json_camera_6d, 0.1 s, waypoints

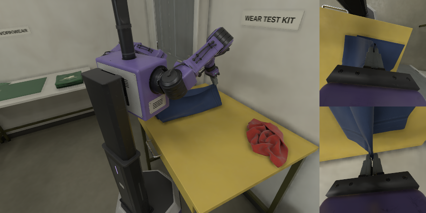R 396 -171 1187, 44 66 61, -41 -45 79, 9. L -30 -111 1089, -14 89 44, -41 -46 79, 3. Base. Camera 1502, -8 -84 -53
{"right": {"position": [0.396, -0.171, 1.187], "rotation": [-0.798, 0.599, -0.067, -0.408, -0.454, 0.792], "gripper": 0.009}, "left": {"position": [-0.030, -0.111, 1.089], "rotation": [-0.901, 0.068, -0.428, -0.409, -0.459, 0.788], "gripper": 0.003}, "base": [0.000, 0.000, 0.000]}

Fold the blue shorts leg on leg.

{"right": {"position": [0.381, -0.174, 1.225], "rotation": [-0.778, 0.626, -0.053, -0.420, -0.455, 0.785], "gripper": 0.006}, "left": {"position": [-0.044, -0.118, 1.132], "rotation": [-0.907, 0.079, -0.415, -0.402, -0.464, 0.790], "gripper": 0.001}, "base": [0.000, 0.000, 0.001]}
